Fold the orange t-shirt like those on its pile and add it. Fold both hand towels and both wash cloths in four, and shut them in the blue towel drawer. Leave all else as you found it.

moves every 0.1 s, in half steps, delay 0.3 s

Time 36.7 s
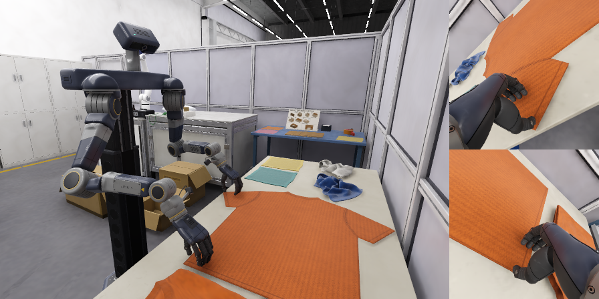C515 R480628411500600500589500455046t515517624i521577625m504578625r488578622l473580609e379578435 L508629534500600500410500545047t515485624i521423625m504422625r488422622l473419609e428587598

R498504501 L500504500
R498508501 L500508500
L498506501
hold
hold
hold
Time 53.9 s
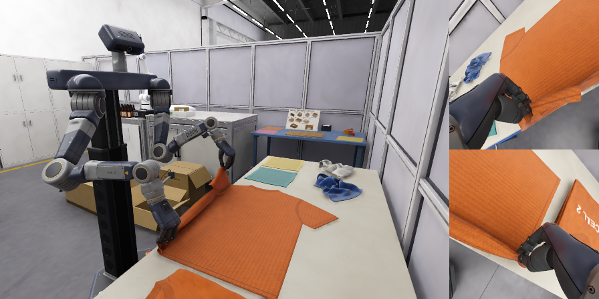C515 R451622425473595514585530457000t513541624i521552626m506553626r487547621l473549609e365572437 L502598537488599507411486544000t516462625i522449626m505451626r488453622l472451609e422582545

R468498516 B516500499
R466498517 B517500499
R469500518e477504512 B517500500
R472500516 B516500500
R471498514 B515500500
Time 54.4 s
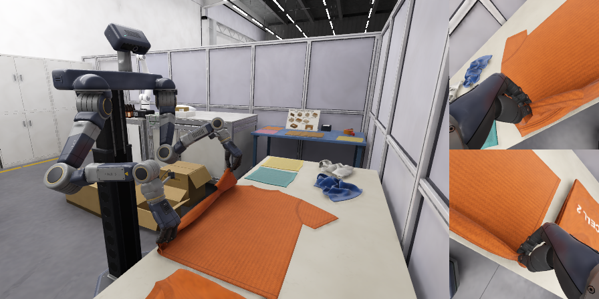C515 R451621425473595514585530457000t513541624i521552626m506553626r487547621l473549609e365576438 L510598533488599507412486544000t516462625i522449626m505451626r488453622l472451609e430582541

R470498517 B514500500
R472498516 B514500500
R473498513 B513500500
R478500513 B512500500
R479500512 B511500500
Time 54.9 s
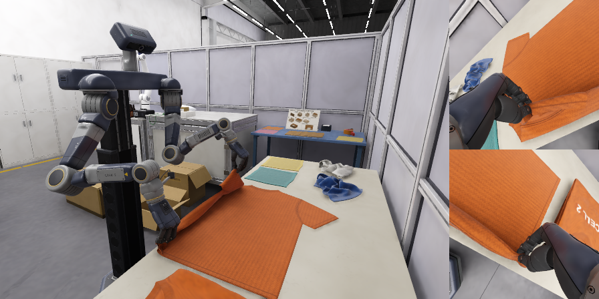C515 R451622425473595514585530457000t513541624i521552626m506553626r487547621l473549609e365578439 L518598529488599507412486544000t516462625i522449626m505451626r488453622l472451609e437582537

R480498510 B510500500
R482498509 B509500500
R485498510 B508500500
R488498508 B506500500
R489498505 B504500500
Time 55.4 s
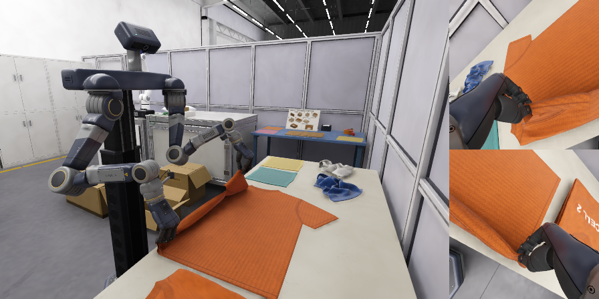C515 R451622425473595514585530457000t513541624i521552626m506553626r487547621l473549609e366579441 L524598526488599507412486544000t516462625i522449626m505451626r488453622l472451609e442582534

R492498506 B503500500
hold
hold
hold
hold
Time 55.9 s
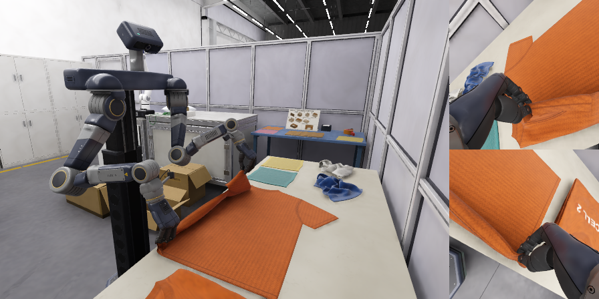C515 R451621425473595514585530457000t513541624i521552626m506553626r487547621l473549609e366579441 L526598525488599507412486544000t516462625i522449626m505451626r488453622l472451609e444582533

hold
R500500500501500502500 L503502501501500502500
R513500494505500511500 L517516494504500509500
R527502487510500520500 L531530487508500516500
R535502485512498523500 L538536483509500518500
R533502486512500523500 L537538484509500518500
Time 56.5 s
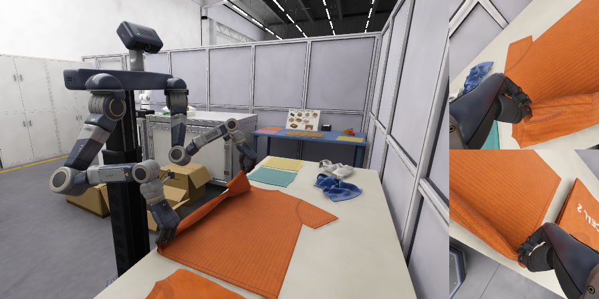C515 R451621425470594516584534457000t513541624i521552626m506553626r487547621l473549609e369579439 L527599524485599508412483544000t516462625i522449626m505451626r488453622l472451609e446581532

R530502488510500524500 L532538484509500518500
R526502489509500522500 L529538486510500520500
R522504491510500520500 L528540488511500521500
R521508492510500520500 L528542488511500521500
R521512492510500520500 L528544488511500521500
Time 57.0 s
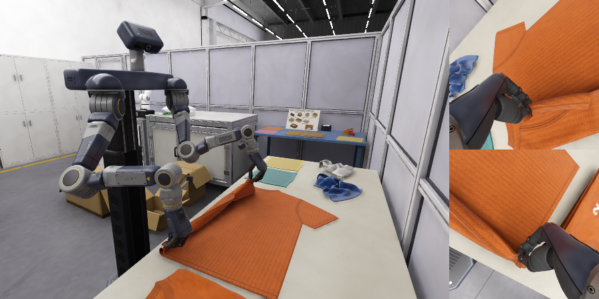C515 R459622421451584524575555462000t513541624i521552626m506554626r487547621l473549609e385573427 L536609520469594516416465542000t516462625i522449626m505451626r488453622l472451609e457575527

R518514491510500520500 L525546488512500523500
R516516492510500520500 L521546489512500523500
R513516496509500518500 L518542491510500520500
R508510498 L509526496505500511500
R500502500501500502500 L500508500502500504500
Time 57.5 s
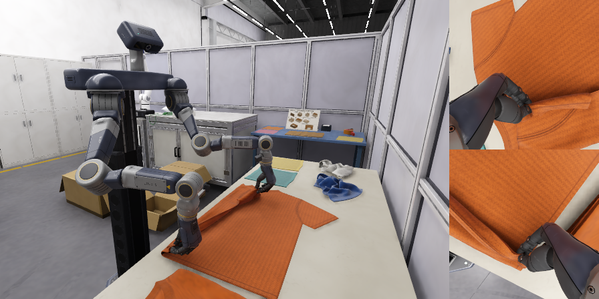C515 R465625418435568533561573469000t513541624i521552626m506554626r487547621l473549609e405565421 L543622516447580527428440536000t516462625i522449626m505451626r488453622l472451609e477563527

hold
R496498502
hold
hold
hold
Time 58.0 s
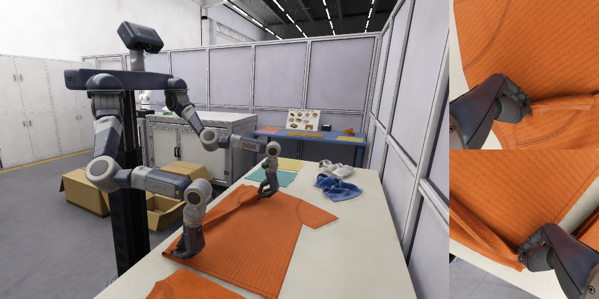C515 R466627418432564535558576471000t513541624i521552626m506554626r487547621l473549609e409564421 L544625516443577529432436534000t516462625i522449626m505451626r488453622l472451609e482560529

hold
hold
hold
R498498501499500498500t506534482i498479490m499488494r500501500l499501500 L499500503499500498500t504464481i497519490m500511494r500499500l500499500
R501498502497500495500t504517491i499493496m499498497r499509501l499506501 L499500503498500496500t502481491i498506496m499499497r499492501l498493501
R501498502496500493500t502492499i500512500m499512499r499517501l498519501 L498500501498500496500t500504498i499488500m499486500r500484501l499482501
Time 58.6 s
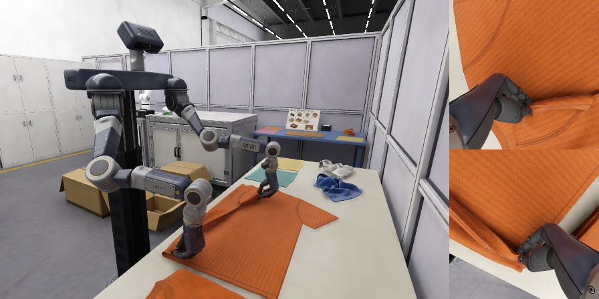C515 R466627418432565535558576471000t513541624i521552626m506554626r487547621l473549609e409564421 L544625516443577529432436534000t516462625i522449626m505451626r488453622l472451609e482560529

R499498503496500493500t502479501i500519499m500513499r500526502l499521500 L498500501498500496500t499517500i499480499m500481500r500481500l501476500
R498498501496500493500t502477502i500519499m500518500r501518500l501518499 L498500501498500496500t500522501i500480499m501484500r500481500l502482499
R500498500496500493500t501484501m500511500r501508499 L498500501496500497500t500516502i500487500m501487500r500489499
R500498500495500494500t500495500i500504500r500502498l501505499 L501500502496500497500t500506500i500496500m500493500l501497499
R501498502496500493500m500505501r500501499 L501500502498500496500t499500500
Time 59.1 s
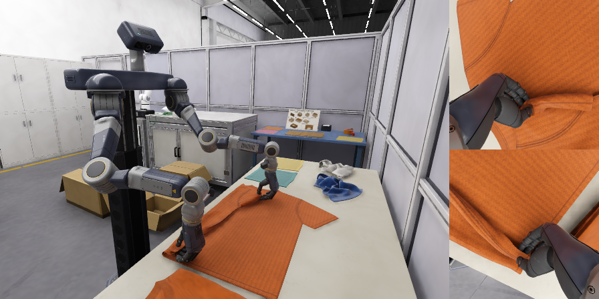C515 R466627418436569533562572469028t515525624i521569625m504567625r487571623l471570610e406566421 L545626516445579528429439535026t515474624i521431625m504434625r487432622l472428610e480561529

R501500502496500493500t500501500l500501500 L501500502498500496500t500499500i500501500l500499500
R500500500496500493500i500499500m500504501 L500500500498500496500
R500498500497500495500 L498500501498500496500
R501498502497500495500m499504501e494498496 L498500501498500496500
hold
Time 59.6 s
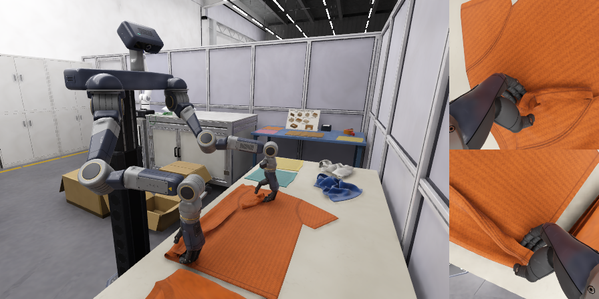C515 R467627417441575530567566466037t515521624i521573625m504572625r487573621l472575609e402567422 L545626515448581526428441537037t515479624i521427625m504427625r487427622l472425609e479563529

hold
R498500501m500502501
Rm500501501
hold
hold
Rm500501500
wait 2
R498500501499500498500m500501500 L496498502499500498500
R498498501496500491500 L496500502495500489500
R497498504492500484500m500501500 L495504503489500479500e455528491
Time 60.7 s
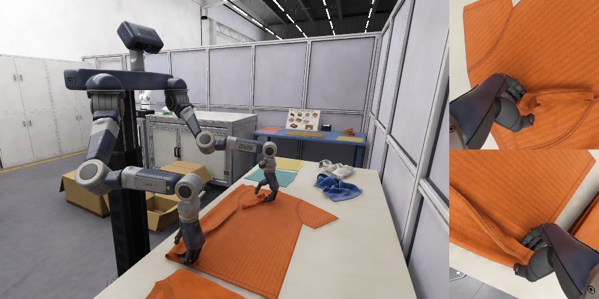C515 R467627417442577529568564466037t515521624i521572625m504573626r487573621l472575609e401567421 L545627515449582526427443537037t515479624i521427625m504427625r487427622l472425609e478563529

R499496503490500480500 L492504502487500473500
R501496502490500480500 L492502502487500473500
R503496501490500480500m500499500 L494504501487500473500
R507496501490500480500 L496504500488500475500
R509498500490500480500 L496504500488500475500
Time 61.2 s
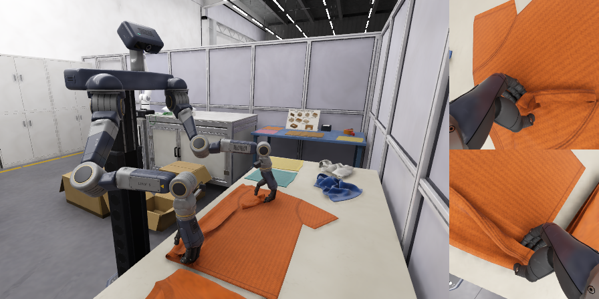C515 R468627417452585524576553462037t515521624i521572625m504574625r487573621l472575609e393571424 L545628515463591519419458541037t515479624i521427625m504427625r487427622l472425609e466571528

R509498500490500480500 L496502500488500475500
R510498497490500480500 L500500496488500479500
R513500496489500479500 L507498487490500485500
R523502493488500477500e483510515 L518500478495500489500
R529504490487500478500 L527502469496500491500
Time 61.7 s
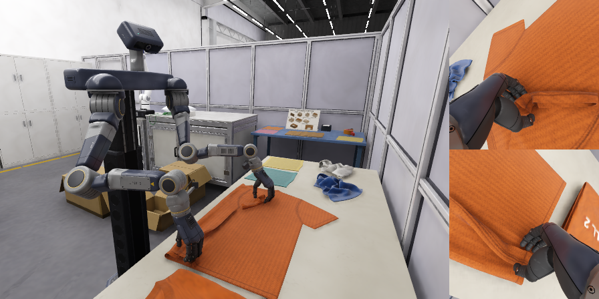C515 R471627416469594516584535458037t515521624i521572625m504573625r487573621l472575609e386575429 L545629514486599508412484544037t515479624i521427625m504427625r487427622l472425609e453580533

R530504489489500479500 L532500466496500491500
R532500488489500479500 L531498469496500491500
R531498487492500484500 L530498470496500493500
R530498488496500491500 L528498471497500495500
R529500486496500493500 L528496471
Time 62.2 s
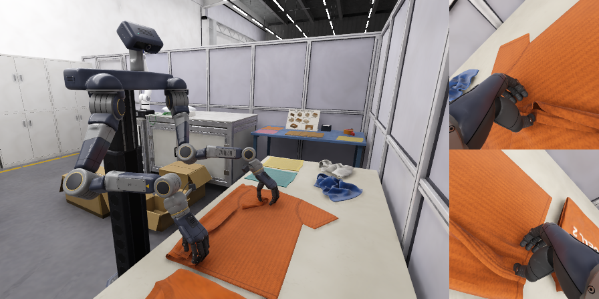C515 R479628413489599506589512456037t515521624i521572625m504572625r487573621l472575609e383578434 L552629506495600502411495545037t515479624i521427625m504427625r487427622l472425609e456577531

R529500486496500493500 L527496473498500496500
R529498486496500493500 L527496473
R528496488496500493500 L523494475498500496500
R517496494 L514494484
R504498500
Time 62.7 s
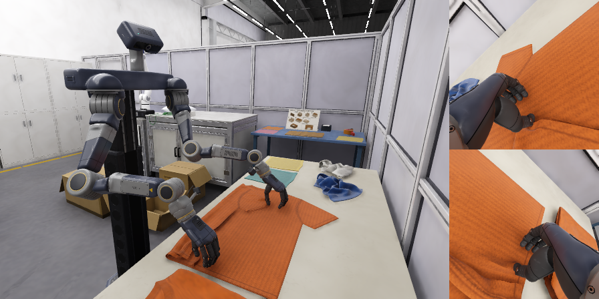C515 R488628408498600502589503455037t515521624i521572625m504573625r487573621l472575609e388577432 L560629498499600500411499545037t515479624i521427625m504427625r487427622l472425609e464572528

hold
hold
hold
hold
R492474506494500492500t500491500i500509500m500509500r500509500l500509500e482504504
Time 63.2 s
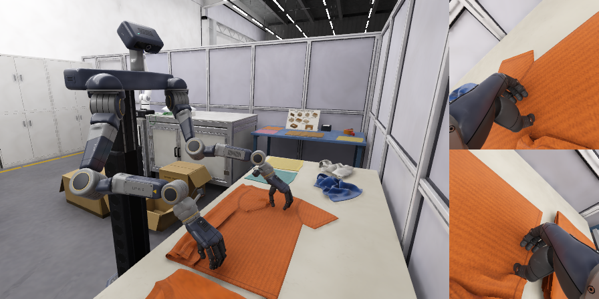C515 R491628407500600500589500455037t515521624i521572625m504573625r487573621l472575609e389577431 L563628494500600500411500545037t515479624i521427625m504427625r487427622l472425609e465571527

R484450512490500485500t500490500i500511500m500510500r500510500l501508500 Le504494494
R478454518491500482500i500509500
R474472520492500484500t500496500l500504500
R466488521492500484500m500501500
R457496526493500486500
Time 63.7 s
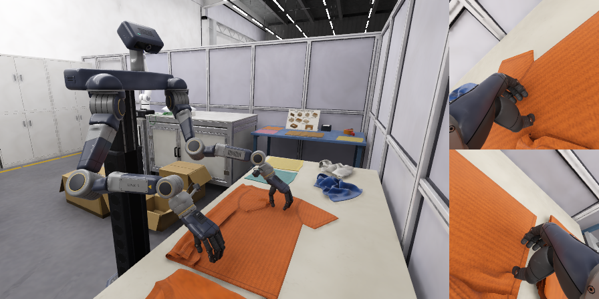C515 R488621408509599495589489456055t515512624i521582625m504582625r487582621l473583609e383580435 L563628494500600500411500545037t515479624i521427625m504427625r487427622l472425609e465570526

R452498529494500487500e448520575 L499500503
R448498530494500487500e436500545
R449498528493500486500e423478507
R453502526494500487500e417452459
R461516521496500491500e436444443
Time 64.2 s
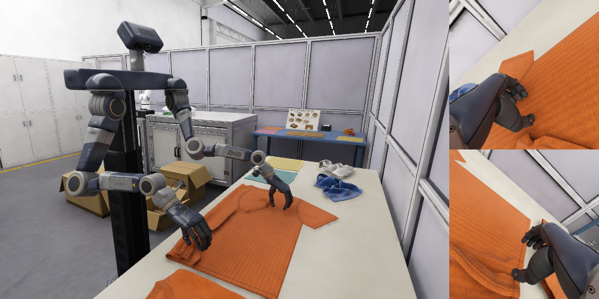C515 R478619415523596488586474457057t515511624i521583625m504583625r487583621l472586609e368585453 L563628495500600500411500545037t515479624i521427625m504427625r487427622l472425609e465570526

R472530516e463458453
R485540510e488482477
R496544504502500499500e503498492
R499530503e504502500
R497512504
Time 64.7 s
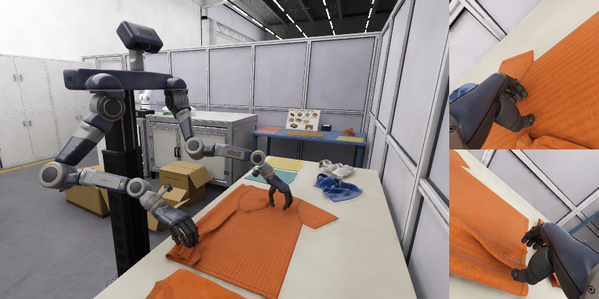C515 R469624419530594484584466458057t515511624i521583625m504583625r487583621l472586609e354575445 L563628494500600500411500545037t515479624i521427625m504427625r487427622l472425609e465570526

hold
hold
R495504503t501497500e496496493
R487504506t501496501e492488488
R484504508t501495501e489486487
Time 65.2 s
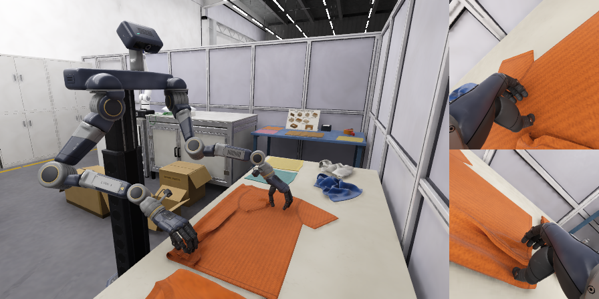C515 R469628420531594485584466458055t514513624i521583625m504583625r487583621l472586609e354575445 L563628495500600500411500545037t515479624i521427625m504427625r487427622l472425609e465570526

R484502508t501493501e490486489
R484502508t501491500e490488489
R484504508t500491500e491488491
R488504504t500491500e495492494
Rt500490500
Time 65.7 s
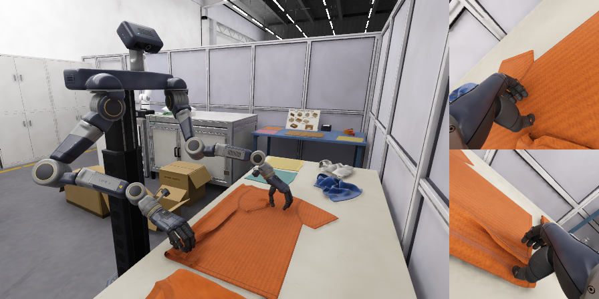C515 R466628422531594485584466458053t515515625i521583625m504583625r487583621l472586609e351571441 L563628495500600500411500545037t515479624i521427625m504427625r487427622l472425609e465570526

hold
Rt499489500
hold
R508498494t499489500e512498483
R519494488t499489499e525492465
R530496485e534496465
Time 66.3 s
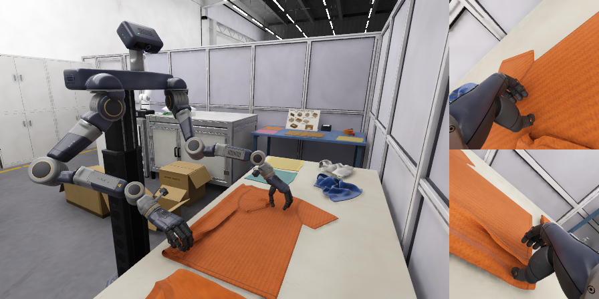C515 R465627422531594485584466458056t516512625i521583625m504583625r487583621l472586609e351570439 L563628495500600500411500545037t515479624i521427625m504427625r487427622l472425609e465570526

R537498480t499497499e539504474
R539498480t499501500
R538498483t499504501
R538498483t500506501
R538498481t500507500e537510493
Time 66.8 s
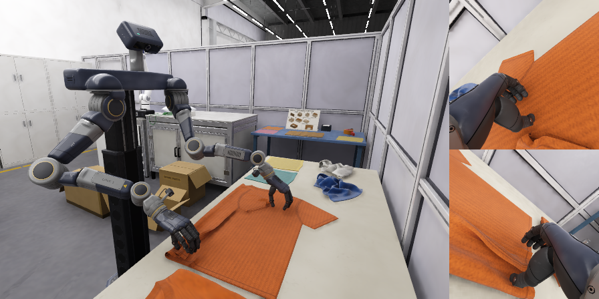C515 R473627417530594485584466457066t515502624i521583625m504583625r487583621l472586609e359569431 L563628494500600500411500545037t515479624i521427625m504427625r487427622l472425609e465570526

R538498481t500506500
R537498484t500505500
R535498485t500504500
R534498483
R532494484
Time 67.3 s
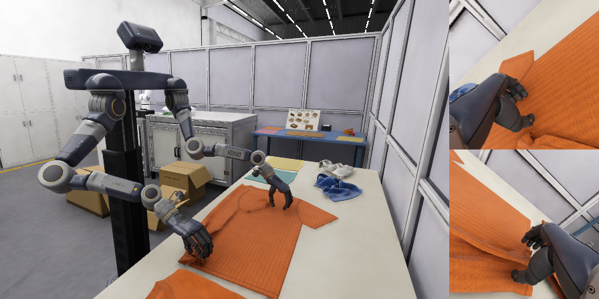C515 R484627412530594485584466457059t515509624i521583625m504583625r487583621l472586609e369570427 L563628494500600500411500545037t515479624i521427625m504427625r487427622l472425609e465570526

R531488487
R530480488
R527474487
R517480494
R504492500
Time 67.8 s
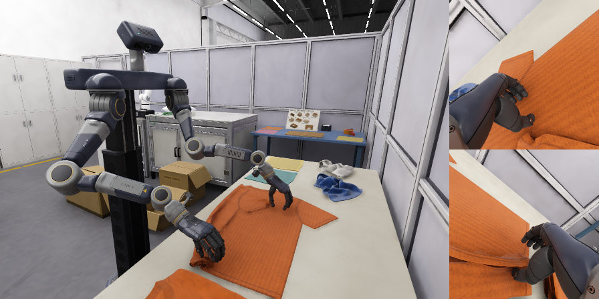C515 R493625408530594485584466457056t515512624i521583625m504583625r487583621l472586609e378568422 L563628494500600500411500545037t515479624i521427625m504427625r487427622l472425609e465570526

Rt500499500
hold
hold
hold
hold
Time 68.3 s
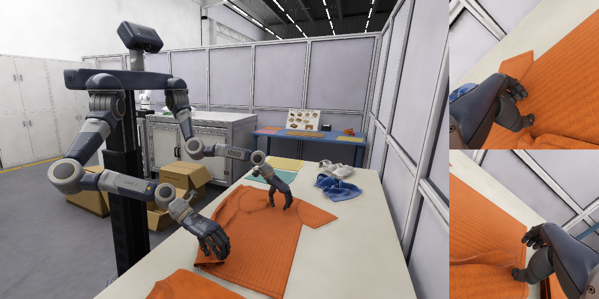C515 R495622406531594485584466457057t515511624i521583625m504583625r487583621l472586609e380566420 L563628495500600500411500545037t515479624i521427625m504427625r487427622l472425609e465570526

R498498501
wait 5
R496510504
R492522506
R491528509
R491524509
R495514507
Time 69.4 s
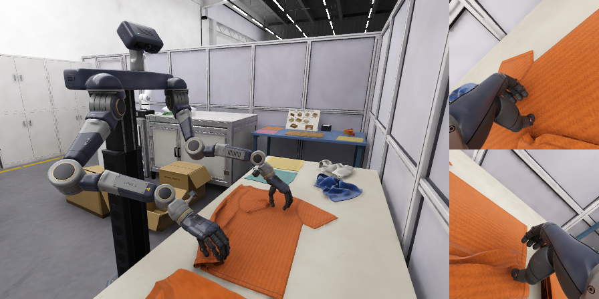C515 R495625407531594485584466457057t515511624i521583625m504583625r487583621l472586609e380568422 L563628494500600500411500545037t515479624i521427625m504427625r487427622l472425609e465570526

hold
Rt501495501
hold
R496508502t502493501
R484508508e487504504
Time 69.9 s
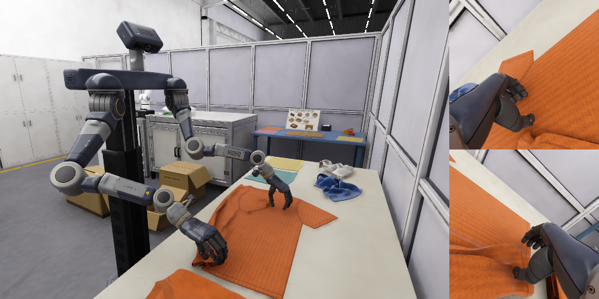C515 R494627408531594485584466458053t514515624i521583625m504583625r487583621l472586609e379570424 L563628495500600500411500545037t515479624i521427625m504427625r487427622l472425609e465570526

R469508513t502492500
R462506517t501489500
R460506518t500488500
R458506519t500488500
R458506519t499488500
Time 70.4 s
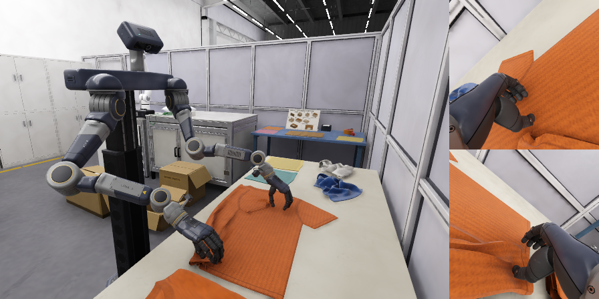C515 R489627410531594485584466458052t516516624i521583625m504583625r487583621l472586609e374570425 L563628495500600500411500545037t515479624i521427625m504427625r487427622l472425609e465571526

R461508520t499487500
R461508520t499487500
R461508520t499487500
R461508520t499487500
R461508520
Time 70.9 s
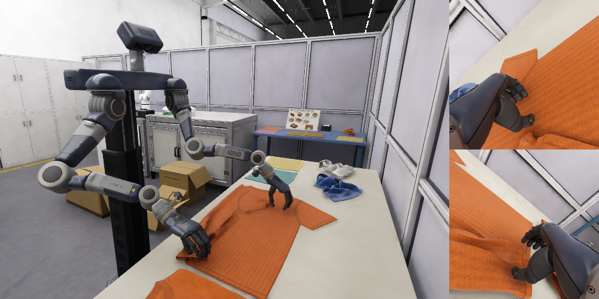C515 R478627414531594485584465457055t516513624i521583625m504583625r487583621l472586609e363571431 L563628495500600500411500545037t515479624i521427625m504427625r487427622l472425609e465571526

R461508520t499487499e468496520
R461510520e470490512
R462510519e472486507
R475510512
Rt499488500
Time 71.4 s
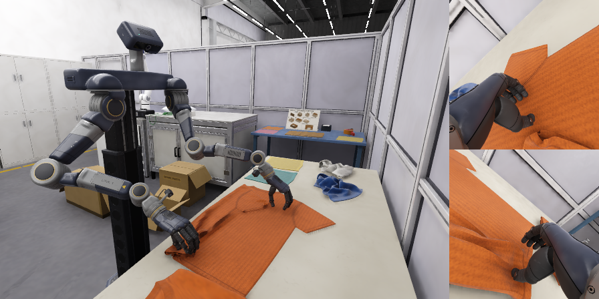C515 R469627419531594485584466458057t515511624i521583625m504583625r487583621l472586609e354569435 L563628495500600500411500545037t515479624i521427625m504427625r487427622l472425609e465570526

hold
hold
hold
hold
R495480498e500478473 L498472501
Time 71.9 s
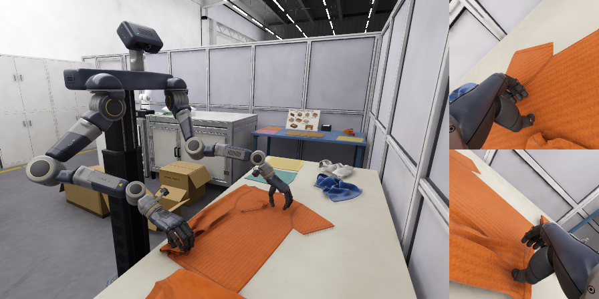C515 R466627421531594485584466458057t514511624i521583625m504583625r487583621l472586609e352568435 L563628495500600500411500545037t515479624i521427625m504427625r487427622l472425609e465570526

R495452498t500488499e500456451 L498446501
R498442496502500504500t500496499e510448444 L497438499
R497450495505500511500t501507500 L491442500
R498460487508500516500t501510501 L482446500
R498466474511500521500t500509501e540418429 L473450495
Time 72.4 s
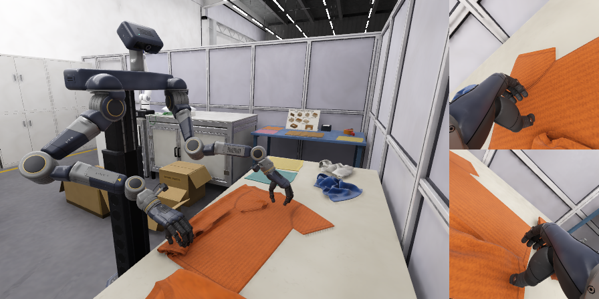C515 R465619420529595486584468457068t514500624i521583625m504583625r487583621l472586609e353560427 L563620494500600500411500545037t515479624i521427625m504427625r487427622l472425609e464569524

R497470462512498523500t500505500 L460454491
R493474450510498524500 L447456488
R490480440512500523500 L437460486
R489486438511500521500 L436464487
R494490461 L459478494
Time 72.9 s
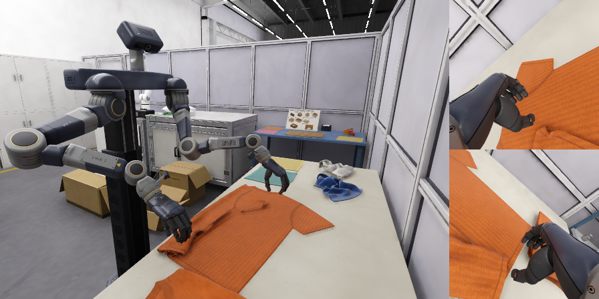C515 R464611411510599495589489456057t515510624i521583625m504583625r487583621l472586609e363535408 L554606492501600500411501545037t515479624i521427625m504427625r487427622l472425609e457570522

hold
hold
R498500505500502500500 L499500503
hold
R499498503
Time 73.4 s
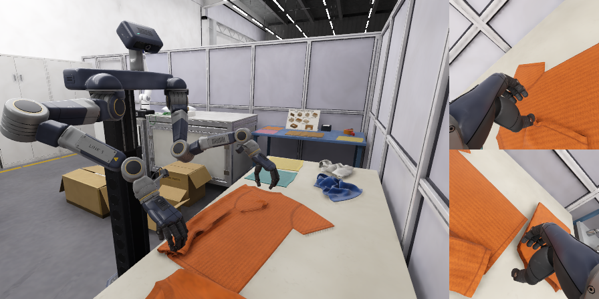C515 R462609403500600500590500456057t515511624i521583625m504583625r487583621l472586609e370520404 L545601490500600500411500545037t515479624i521427625m504427625r487427622l472425609e451572522

R503498501 L493498499t500504500i500496500m500496500r500495500l500495500
R516498496500498500500 L465500484499508498500t500510500i500490500m500490500r500489500l501492500e476508501
R530498492500496500500 L437500467496516496500e453518510
R535498489500494500500 L421502459496520496500l500495500
R534498492500494500500 L420502457496520496500l499497500
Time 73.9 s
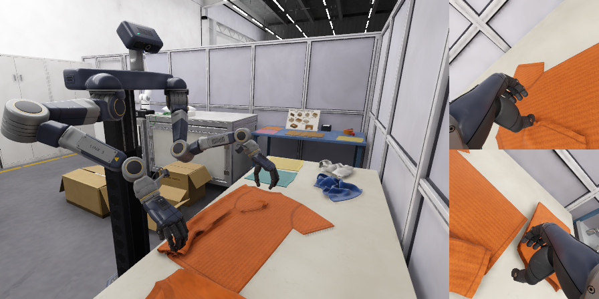C515 R464609402500600500589500455057t515511624i521583625m504583625r487583621l472586609e371520403 L542601488501600500412501547045t515483624i521423625m504423625r487422622l472420609e448573522

R533498495500496500500 L422502456496520496500
R533498495500496500500 L424502455496522496500l500499500
R533498495497494499500e540490496 L424504455496522496500
R531498496497494499500 L424506455496520496500
R529498499500496500500 L425506452496520496500e470512521
